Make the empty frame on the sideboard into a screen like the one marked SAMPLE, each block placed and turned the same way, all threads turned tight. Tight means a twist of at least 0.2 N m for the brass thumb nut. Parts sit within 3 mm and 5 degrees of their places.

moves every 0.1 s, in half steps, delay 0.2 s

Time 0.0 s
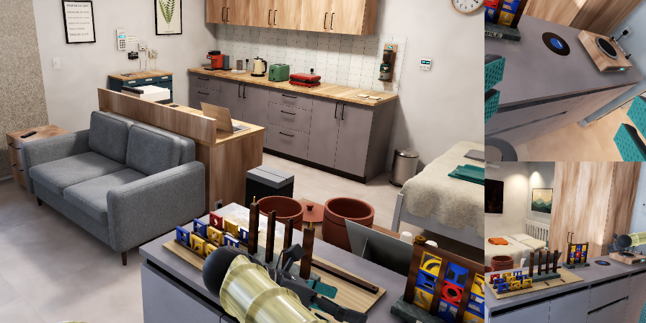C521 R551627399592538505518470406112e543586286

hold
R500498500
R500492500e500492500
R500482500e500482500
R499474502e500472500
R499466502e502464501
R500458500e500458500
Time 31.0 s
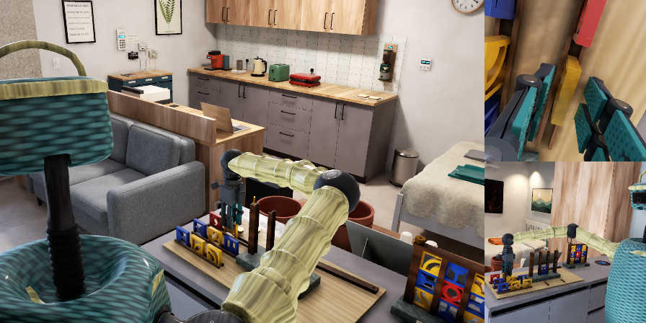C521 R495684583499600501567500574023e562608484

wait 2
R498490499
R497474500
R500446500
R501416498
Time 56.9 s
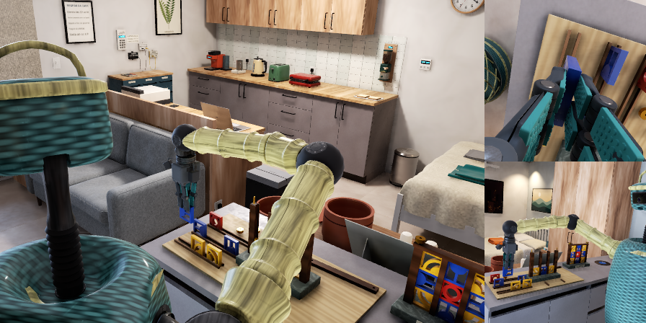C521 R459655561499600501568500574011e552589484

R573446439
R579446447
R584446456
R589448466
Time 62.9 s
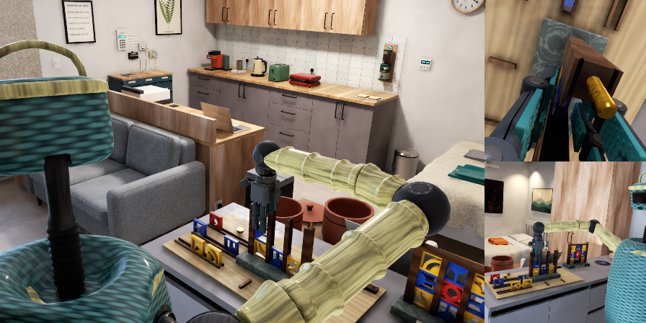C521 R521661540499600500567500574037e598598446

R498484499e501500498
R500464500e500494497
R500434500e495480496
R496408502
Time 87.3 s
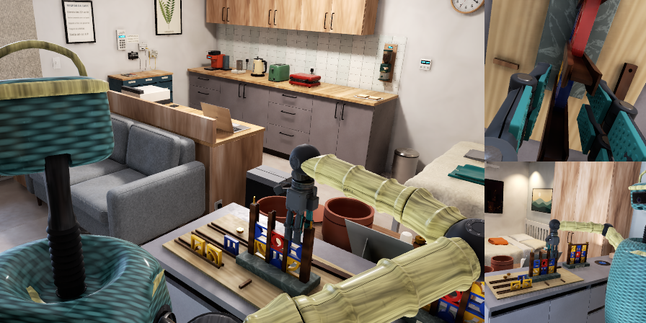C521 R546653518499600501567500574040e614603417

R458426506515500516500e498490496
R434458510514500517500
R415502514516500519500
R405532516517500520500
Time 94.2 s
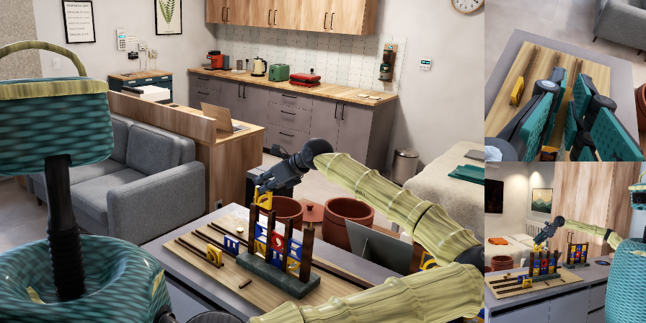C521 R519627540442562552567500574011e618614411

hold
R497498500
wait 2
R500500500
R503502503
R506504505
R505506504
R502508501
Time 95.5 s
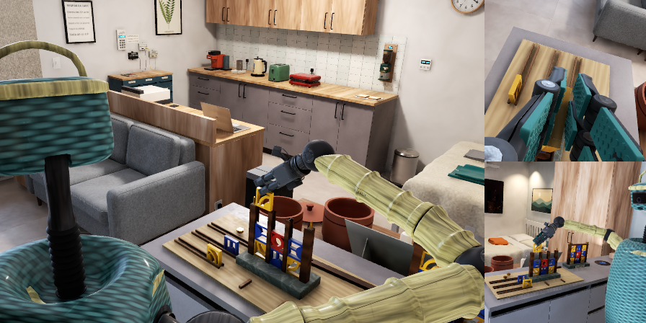C521 R520629541442562552567500574011e619615411

R497508500
R497510500
hold
R498502499
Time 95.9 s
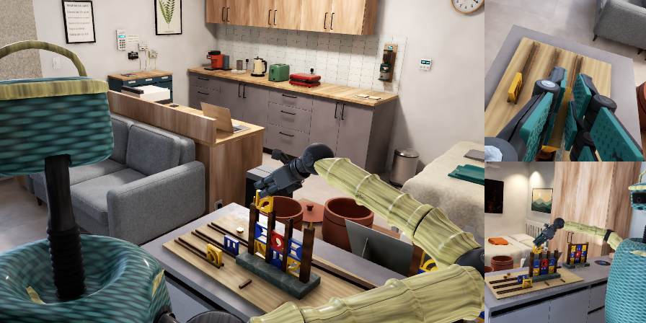C521 R521631541442562552567500574011e619616411

hold
hold
R498516499
R498534499
R498546499499500502500
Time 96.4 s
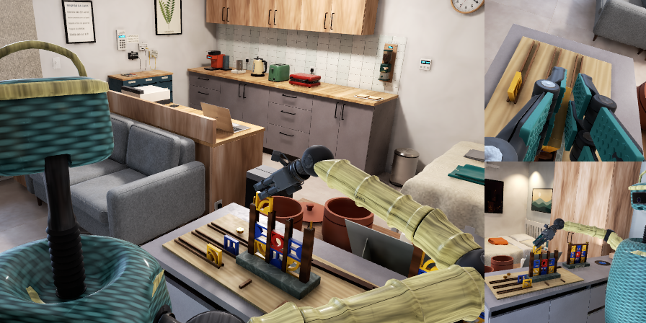C521 R520632541442562552567500574011e619616411

R500546500
R498536499
R497520500500500500529
R497510500
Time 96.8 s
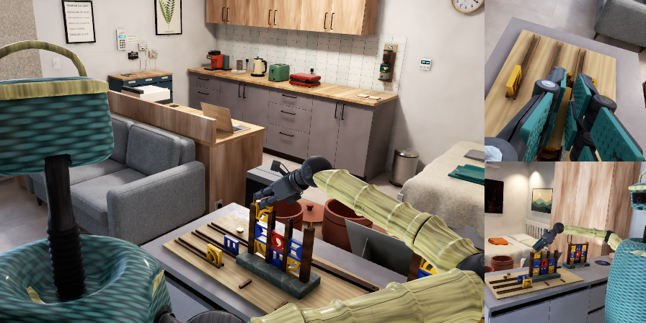C521 R521641541442562552567500574011e619618410

hold
R498500499
R498496499
R498484499
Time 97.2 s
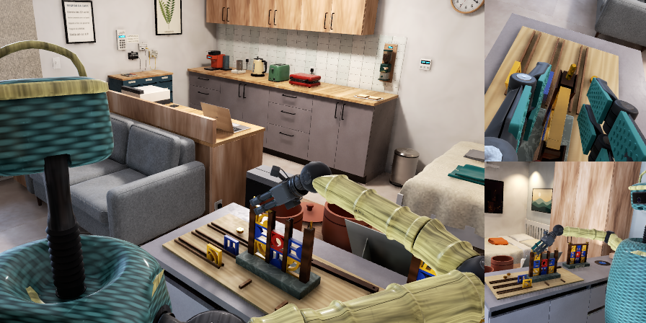C521 R520644541442562552567500574040e619619410

R496468502498500499500
R485448508494500492500
R470434517489500485500
R450442528483500480500e460442584
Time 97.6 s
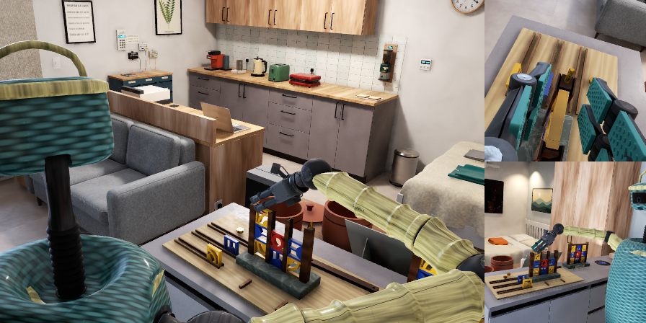C521 R520641541442563552567500574040e619618411

R434462538478500476500
R427482543478502473500
R431500541478502473500
R443532530478500473500
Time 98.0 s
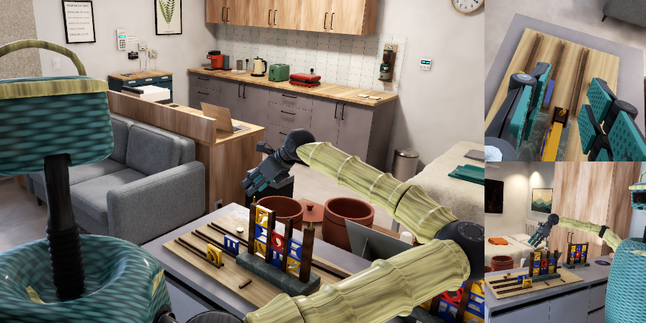C521 R511629546451575543567501574040e611606427

R458562522476500472500
R473582516476500472500
R484588510477502475500
R489590504478502473500
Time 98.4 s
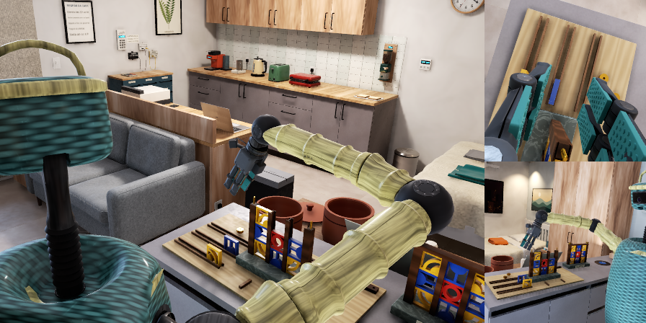C521 R499636553468590529567500574040e597595447

R494590500476500472500e450504559
R496592499476500472500
R497590500478500476500
R498580499486500483500
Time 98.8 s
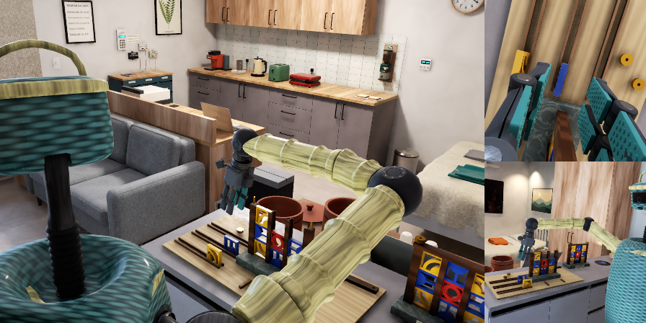C521 R496655555486598512568500574040e586594460

R501566498494500492500
R501546498
R500528500
R498512499501500498500
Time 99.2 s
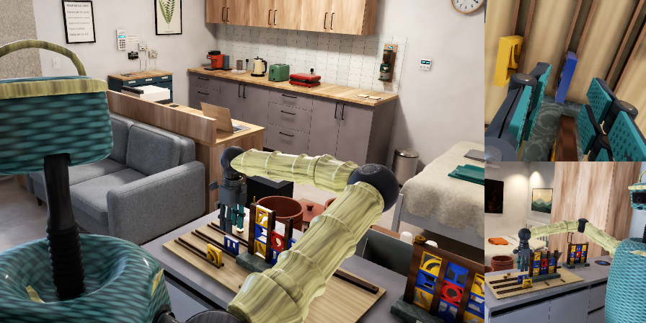C521 R496673555499600501568500574040e579597468

hold
hold
hold
hold
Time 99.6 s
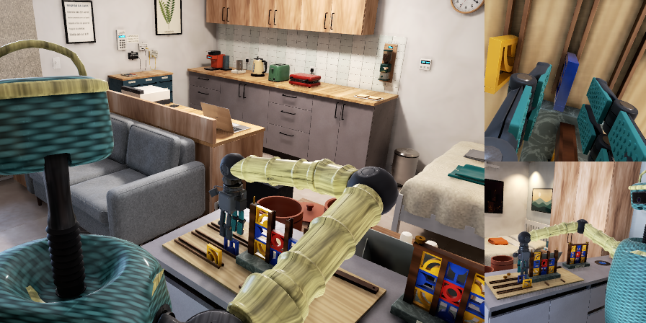C521 R496677555499600501568500574040e579599469

hold
hold
R500500500
hold
hold
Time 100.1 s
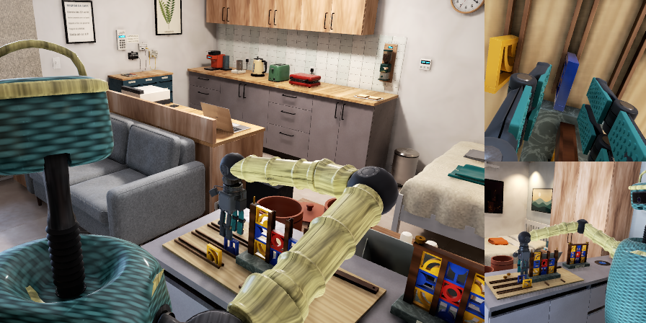C521 R496677555499600501568500574040e579599469

hold
R498514499
R498528499497498500500
R499532502
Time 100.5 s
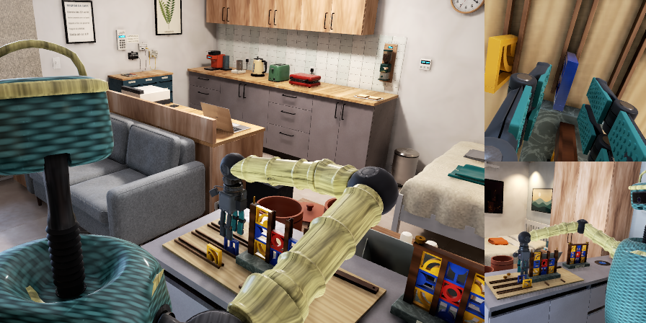C521 R496678555499600501568500574040e579599469

R499526502
R498514499
hold
hold
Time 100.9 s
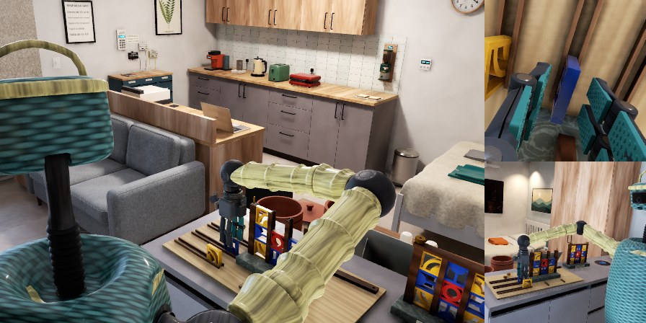C521 R496684555499600500567501574040e579601470

R500500500500500500460
hold
hold
hold
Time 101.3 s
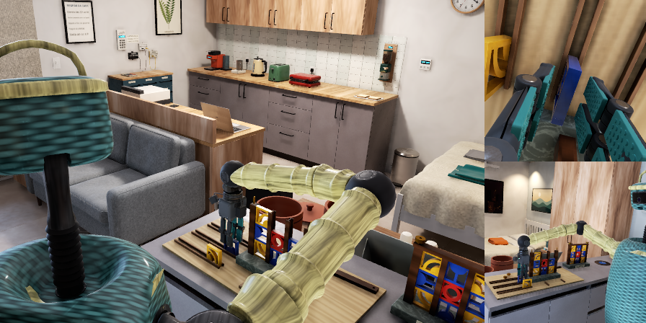C521 R496684555499600500567501574024e579602470

R498496499
R498480499
R500460500
R500428497e502474488
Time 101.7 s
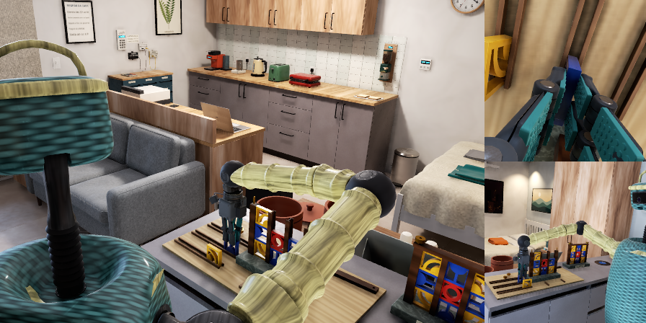C521 R496684555499600500567501574011e579602470

R499406492e506466481
R502406473e513462472
R506430450e524468463
R510472427500502500500e539484454
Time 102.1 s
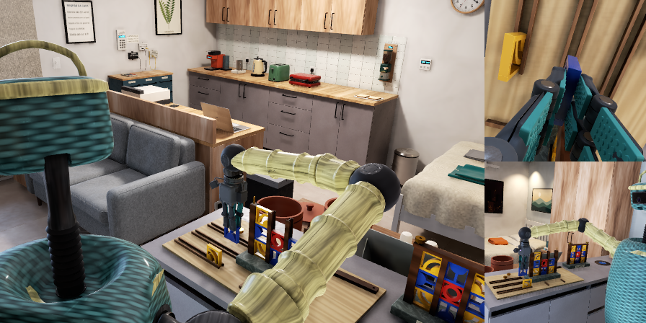C521 R496667554499600500567501574011e579596467

R512516408e547502451
R512548408e549518455
R510566417
R507574443
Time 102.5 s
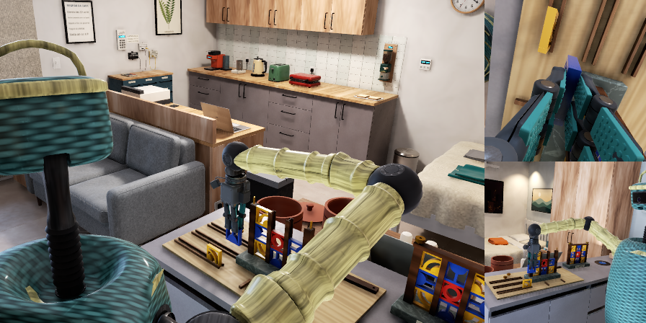C521 R499664537499600501568500574011e587592458

R503574469
R499554486
R500534494
R500514497
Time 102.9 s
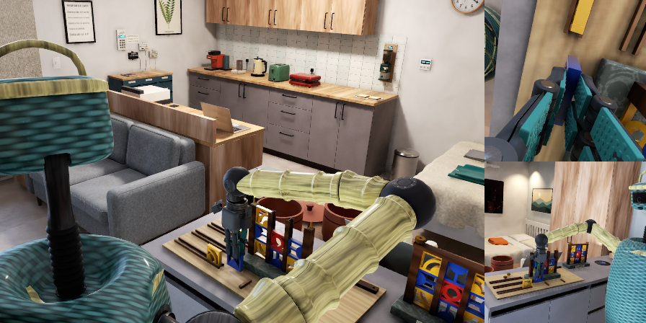C521 R500679526499600500568501574011e593598453

hold
hold
hold
R500500500
R500504500
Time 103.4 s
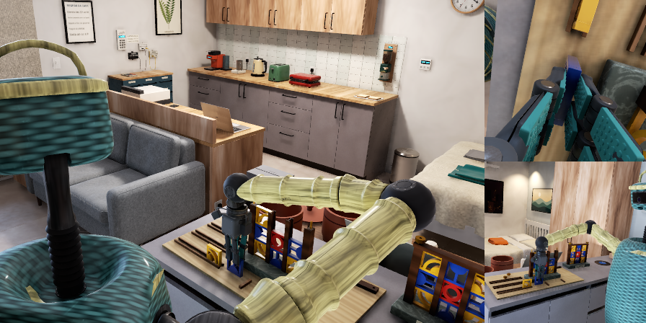C521 R500682526499600500568501574011e594600453

R499508502
R497510500
R498512499
R498510499
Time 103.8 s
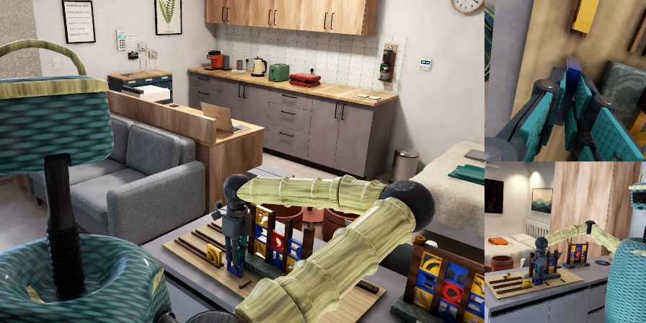C521 R500684526499600500568501574011e594600454

R500498500
hold
hold
hold
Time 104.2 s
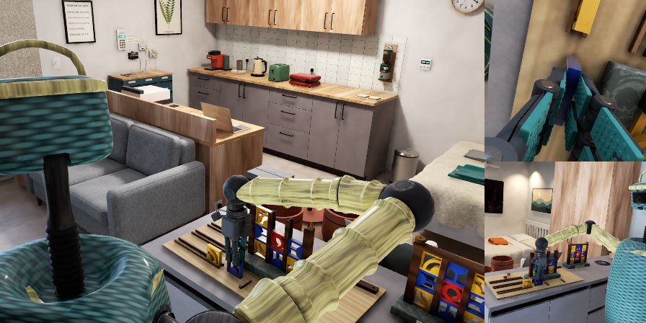C521 R500684526499600500568500574011e594600454

hold
R497500500
R497500500500500500528
hold
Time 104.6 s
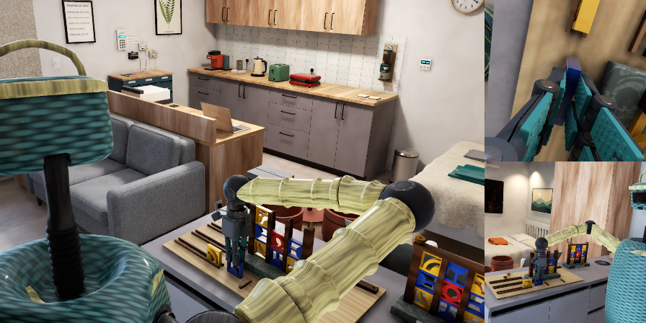C521 R500684526499600500568501574011e594600454

hold
hold
R500500500503500503500
R501502498509500508500
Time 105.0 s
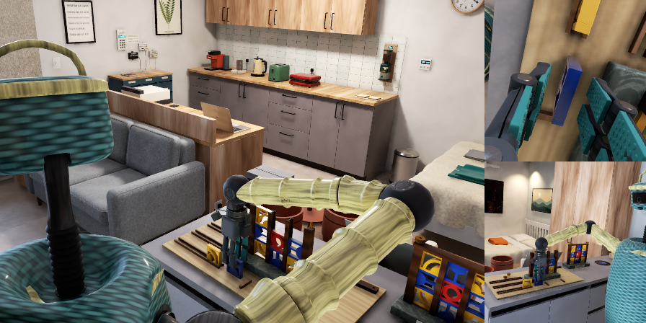C521 R500684526499600500568501574040e593600454

R504506495517500517500
R505508494525500529500
R505510494533500538500
R505512494537500540500
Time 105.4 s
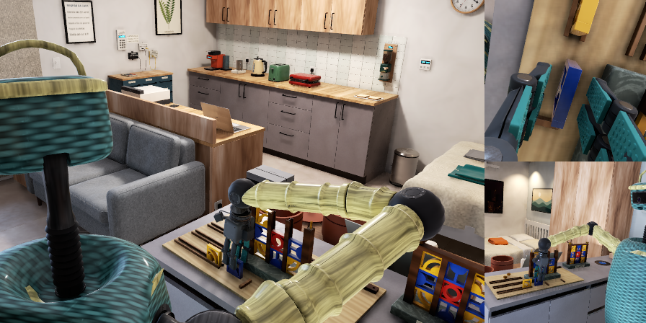C521 R500685526490599509568500574039e598603449

R505512494539500541500
R504510493539500544500
R505508491536500541500
R506506492531500534500
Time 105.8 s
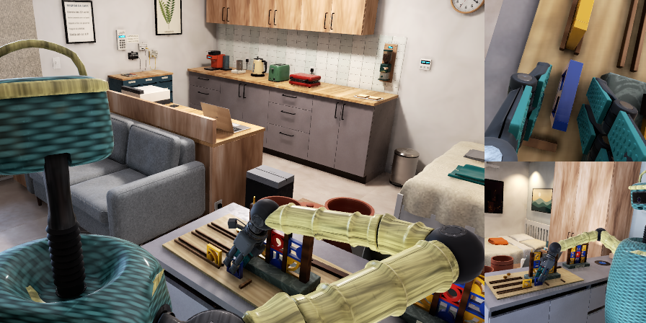C521 R502687525463586535568500574039e611615430

R504506495525500526500
R500504497516500519500
R500502497509500511500
hold
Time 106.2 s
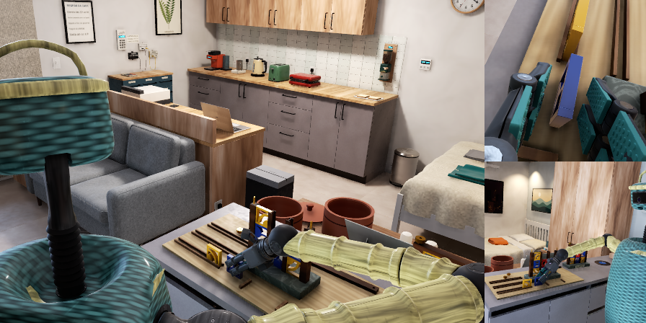C521 R503689524446567550568500574039e619625413

hold
R497500500
hold
R497500500500500500460
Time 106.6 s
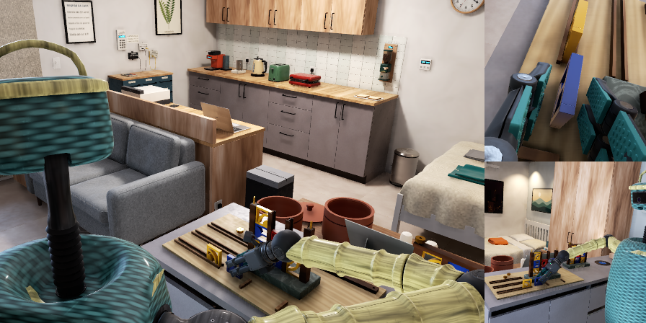C521 R503689523444564552568500574039e620627410

hold
hold
hold
hold
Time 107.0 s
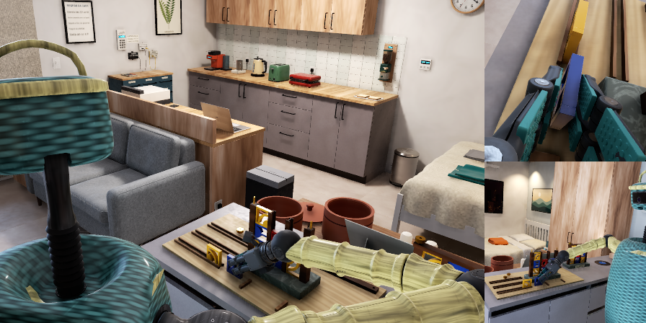C521 R503689523443564552568500574011e620627411

hold
R500492500
R500478500
R497468500495500496500
R496470502489500488500e494484519
